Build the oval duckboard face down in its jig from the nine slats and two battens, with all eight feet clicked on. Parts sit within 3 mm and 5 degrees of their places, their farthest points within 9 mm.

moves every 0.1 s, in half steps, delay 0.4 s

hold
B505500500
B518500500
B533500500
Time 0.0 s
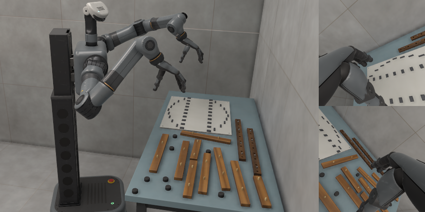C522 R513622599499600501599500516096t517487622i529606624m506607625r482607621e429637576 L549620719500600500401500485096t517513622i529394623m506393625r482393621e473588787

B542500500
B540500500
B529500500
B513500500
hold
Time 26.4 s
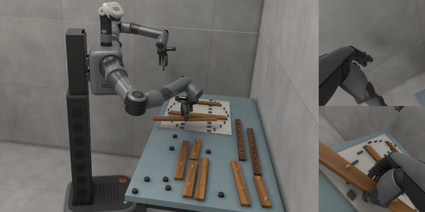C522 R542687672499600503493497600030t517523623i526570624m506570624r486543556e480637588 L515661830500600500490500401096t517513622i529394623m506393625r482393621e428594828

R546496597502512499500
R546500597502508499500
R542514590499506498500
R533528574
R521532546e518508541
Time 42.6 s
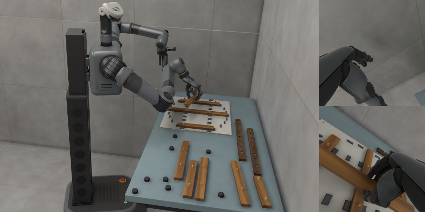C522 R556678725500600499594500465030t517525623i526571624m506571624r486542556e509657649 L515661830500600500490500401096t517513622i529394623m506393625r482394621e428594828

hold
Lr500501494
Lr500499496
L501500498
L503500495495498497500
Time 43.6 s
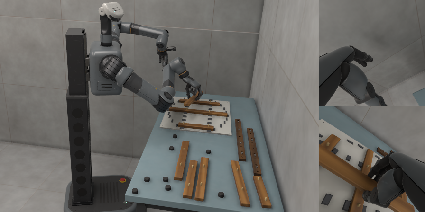C522 R556678725500600500594500465030t517525623i526571624m506571624r486542556e509657649 L515661830501600498490499400096t517513622i529394623m506393625r487460567e428594828

L538484456460480469500
L549480439455480465500
L563478420451484464500
L570476402448490463500
L571470391446490461500
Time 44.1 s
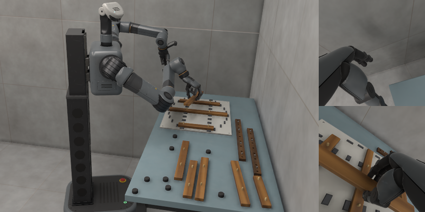C522 R556678725500600499594500465030t517525623i526571624m506571624r486542556e509657649 L523660821524594474502472404096t517513622i529394623m506393625r487460567e426594828

L570460385439488461500
R500498500502502499500 L568448386433486461500
L563436391426482465500
R500500500500500500500 L559424405421476468500
L554416425415470470500e521528507
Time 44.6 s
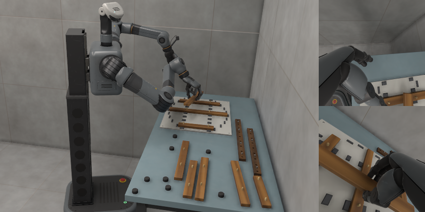C522 R556678725500600499594500465030t517525623i526571624m506571624r486542556e509657649 L542651795557558441497430428096t517513622i529394623m506393625r487460567e429595829

L548412447410468473500
L544412473404464477500
L542418501403460481500
L536432525403456486500
L530444548399454489500
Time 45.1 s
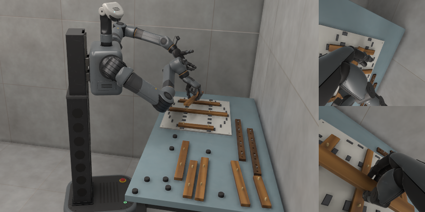C522 R556678725500600500594500465030t517525623i526571624m506571624r486542556e509657649 L559629770579489440479403490096t517513622i529394623m506393625r487460567e436600830

L522448563388452494500
L513446569371454499500
L508452564364460503500
L501472556364466505500
L493494548371466507500
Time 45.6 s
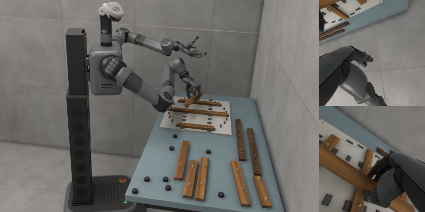C522 R556678725500600500594500465030t517525623i526571624m506571624r486542556e509657649 L570609779586450508456433559096t517513622i529394623m506393625r487460567e441609831

L488514539376466510500
L482530526385468511500
L476540511392468515500
L470546498401468517500
L466546491412468520500
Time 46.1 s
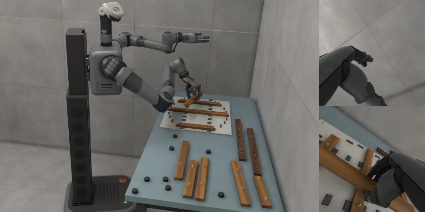C522 R556678725500600500594500465030t517525623i526571624m506571624r486542556e509657649 L570603797571512569430521568096t517513622i529394623m506393625r487460567e446616831

Ri500493499 L462546484423468521500
L462544482432468523500
L460546492440466525500e509514495
L461548511452462528500e500504500
L462552529462458529500e498502501
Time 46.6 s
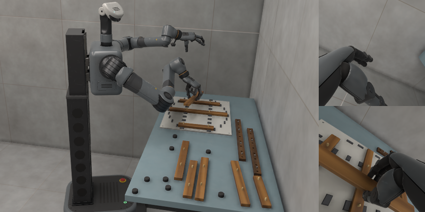C522 R556678725500600500594500465030t517525623i526571624m506571624r486542556e509657649 L562618798545579542412547506096t517513622i529394623m506393625r487460567e450623830

L466548541472460526500e494500502
L469540540481464522500
Rt501517496 L472532535486468518500
L478524527492476515500
L486514516496486509500
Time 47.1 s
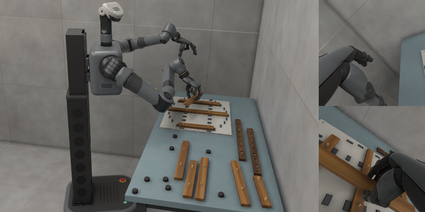C522 R556678725500600500594500465030t517525623i526572625m506571624r486542556e509658649 L550632799514599509411517457096t517513622i529394623m506393625r487460567e451626829

L493506506499494504500
hold
L500498500500500500500
Ri500493499m500491497
hold
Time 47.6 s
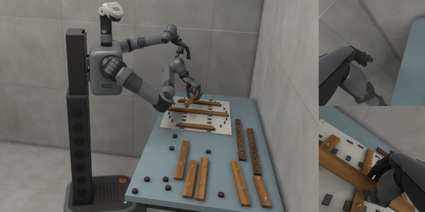C522 R556678725500600500594500465030t517525623i526571625m506571624r486542556e509658649 L544639806500600500422500437096t517513622i529394623m506393625r487460567e449626829

R498494499504500501500 L500500500498500499500t500495501i500504501m500505500
R499486498511500501500 L500500500491500498500t500490502i499510501m500511500
R499474498519500501500t501516496i500494499 L499498498482500497500t500487502i499511501m500512500
R501458496528500505500 L499500496472500495500t500488501i499512500m500512500
R500450494537500506500 L500500492463500494500i499511500m500512500
R500446492541500507500 L502502485459500493500i499512500m500512500
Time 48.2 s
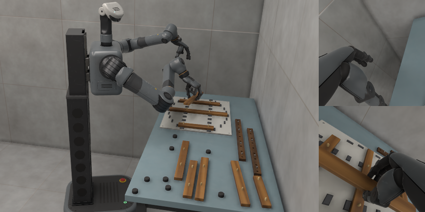C522 R556677725500600502594501465030t517525623i526572625m506571624r486542556e509658649 L544639806500600498422499437096t517511622i529397624m506396625r487460567e449627829

R500448492541500507500t501515496e482518474 L502502477457500493500i499511500m500512500
R502448493543500507500e481518478 L504502468457500493500t500498498i500505500m500505500
R500450494543500507500e479522483 L506502461457500493500t500492499i500504500m500504500
R500454494543500507500 L508502454459500493500t500490500
R501458496543500505500 L508504448459500495500t500498500i500503500m500503500
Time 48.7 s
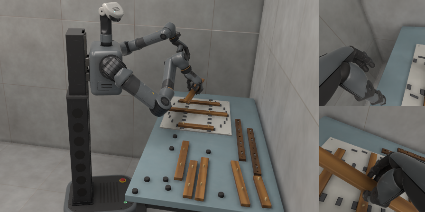C522 R556665724494594533593517468030t517525623i526572625m506571624r486542556e506661644 L545639802506594468422484440064t517496625i527416625m506415625r487460567e445632829

R501462496543500505500 L508504440457500493500t500491500i500506500m500506499r500500498
R500464494541500507500 L508504433457500493500t500497500i500500499m500501500r500500499
R498468494541500507500 L511504428457500493500t500494500i500502500m500502500
R501474496543500507500 L512506424457500493500t499500500i500497500m500497501r500500501
R501478498543500507500 L512506418457500493500m500498500
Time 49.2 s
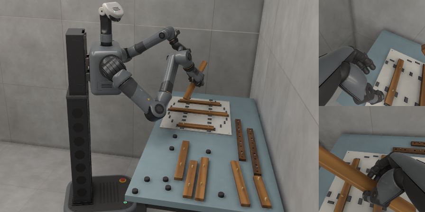C522 R556652724489573567591534478030t517525623i526572625m506571624r486542556e500668640 L547640789511573433420466450051t517489624i526422625m506421625r487460567e445643826

R499482498543500507500 L512506416459500493500t500501500e501550466
R499486498543500507500 L512506409459500493500
R499488498543502507500e455528504 L512506409457500493500
R499494498541502505500e459522487 L512504409459500493500
R499498496535500505500 L512506422465498495500
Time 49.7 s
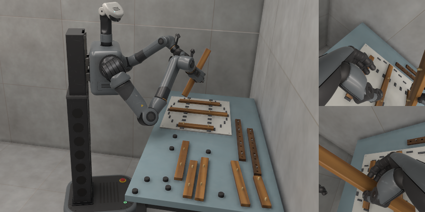C522 R556643724484540590589546495030t517525623i526572625m506571624r486542556e491676642 L550640767514540409417454467047t516485624i526422625m506422625r487459567e446658819

R499500498524500504500 L507504444476498496500
R500500500515500502500 L504502470485500498500
R499500502 L501500489
hold
hold
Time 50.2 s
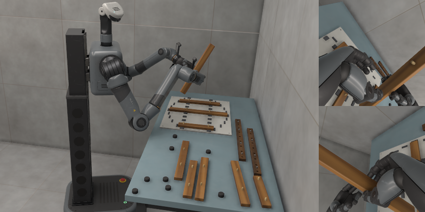C522 R556640724484504599586550512030t517525623i526572625m506571624r486542556e479683642 L554640744516505401415450484047t517485624i526421625m506421624r487459567e447672806

hold
L505492495498498501500
L510484491496496499500
L517476487494496500500
L522470483494494502500
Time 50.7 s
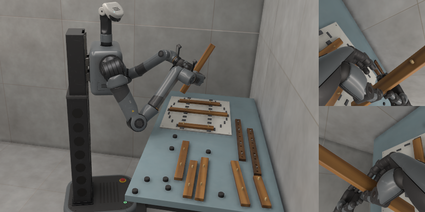C522 R556640724484499599585550515030t517525623i526572625m506571624r486542556e477685643 L554640742516500401415450487047t517485624i526421625m506421624r487459567e447674804

L522470481494494502500
L519474480494496500500
L513482480494498500500
L507490479498498501500
L505496480
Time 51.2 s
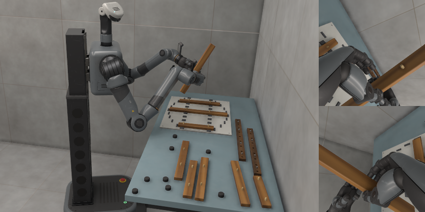C522 R556640724484499599585550515030t517525623i526572625m506571624r486542556e477685643 L558634738520496402415449485047t517485624i526421625m506421624r487459567e452674802

L505498480
L503498482
L502498485t500497500i500503500m500503500
L502498491t500491500i499508500m500508500
Lt500497500i500501500m500501500
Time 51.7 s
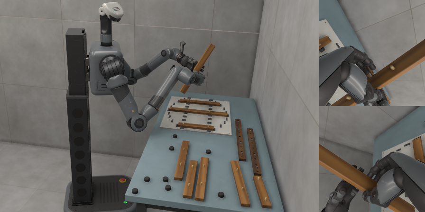C522 R556640724484499599585550515030t517525623i526572625m506571624r486542556e477685643 L562631733521493403416448485047t517485624i526421625m506421624r487459567e457673799

Lt501488498i500505499m500505499r500500498
Lt500497500i500504500m500503500r500501500
Lt500496500m500505500
Lt500501500i500499500m500499500r500500501
Lt501489498i500503499m500503499r500499499
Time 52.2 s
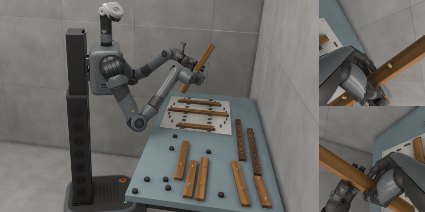C522 R556640724484499599585550515030t517525623i526572625m506571624r486542556e477685643 L562630730521493403416448485038t517480624i526426625m506425625r487459567e459673797

Lt502479494i499508498m500508497r500500497
Lt502474492i499512497m500512496r500500497
Lt502477493r500500497
Li499513497m500512496r500500497
Rt500512497i500495499m500493498 Li499512498m500512497r500500497
